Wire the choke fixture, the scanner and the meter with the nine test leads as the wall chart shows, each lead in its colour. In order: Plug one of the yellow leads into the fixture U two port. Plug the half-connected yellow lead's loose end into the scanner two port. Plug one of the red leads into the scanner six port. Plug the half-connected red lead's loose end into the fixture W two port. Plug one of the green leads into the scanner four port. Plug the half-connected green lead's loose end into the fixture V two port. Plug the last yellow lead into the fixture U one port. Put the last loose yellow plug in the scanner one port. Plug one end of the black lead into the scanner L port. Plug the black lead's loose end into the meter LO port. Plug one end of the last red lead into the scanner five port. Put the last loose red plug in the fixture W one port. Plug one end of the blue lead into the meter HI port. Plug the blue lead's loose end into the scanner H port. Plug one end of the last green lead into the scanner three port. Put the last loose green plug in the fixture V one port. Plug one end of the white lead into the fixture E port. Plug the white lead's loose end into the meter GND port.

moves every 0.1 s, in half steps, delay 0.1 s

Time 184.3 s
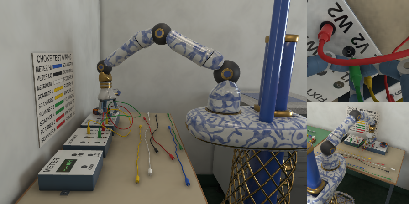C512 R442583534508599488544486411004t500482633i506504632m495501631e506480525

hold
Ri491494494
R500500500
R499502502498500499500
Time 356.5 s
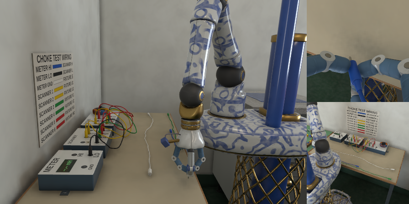C512 R527593419502600493508507599005t500481631i506504630m495503630e543454450

R502456514t500508494i494495497m507496496
R503438521502502501500t500507494i496496497m506496496
R502420528
R499406533504500500500t500508493i494495496m507496495
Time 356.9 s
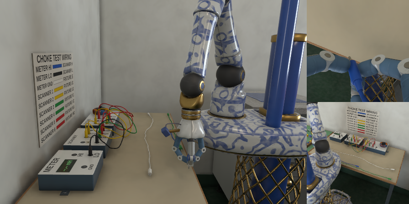C512 R528582422501600493509506599006t500481631i507504631m494503631e551446460

R487404534507500499500t500512492i490493495m510494494
R472408533507500499500
R446422531509500500500m510493493
R424438527509498500500i492492494m510493492
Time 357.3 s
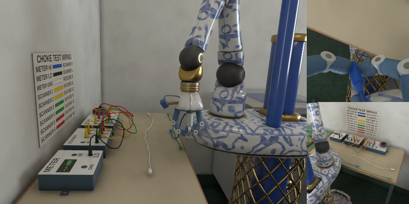C512 R523561430501600496508503600005t500482630i506505632m495503632e561439474

R406464518509500500500t500510494
R397484513509500500500
R394492511510498503500
R394498510510500503500
